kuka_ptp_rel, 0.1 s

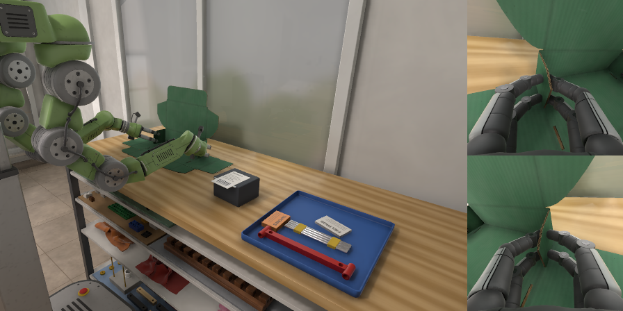R joints 9 -21 53 70 62 -62 69, 641 -146 44, 79 44 -43, 40 -90 -19, 1, tips 19 -7 146, 18 10 145, -18 10 142, -18 -6 146. L joints 10 -17 42 80 60 -64 73, 636 151 44, 80 -43 -42, -38 -90 19, 1, tips 18 6 147, 18 -10 145, -18 -11 144, -18 5 146. Torso joints 634. Base. Camera -317 -994 508, 77 53 -36, 58 -81 3

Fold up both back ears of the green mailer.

R: PTP_REL {A1 1.72, A2 2.87, A3 -0.55, A4 -2.61, A5 4.39, A6 -4.96, A7 -1.88}
R: GRIP(3.3)
R: SET_thumb({thumb_x 0.0, thumb_y -1.3, thumb_z -0.3})
R: SET_index({index_x 0.0, index_y 1.1, index_z 0.0})
R: SET_middle({middle_x 0.0, middle_y 1.2, middle_z -0.4})
L: PTP_REL {A1 1.86, A2 2.74, A3 -0.31, A4 -2.65, A5 4.82, A6 -5.22, A7 -2.04}
L: GRIP(3.2)
L: SET_thumb({thumb_x 0.0, thumb_y 1.2, thumb_z -0.3})
L: SET_index({index_x 0.0, index_y -1.3, index_z 0.1})
L: SET_middle({middle_x 0.0, middle_y -1.2, middle_z 0.1})
L: SET_ring({ring_x 0.0, ring_y 1.6, ring_z 0.2})
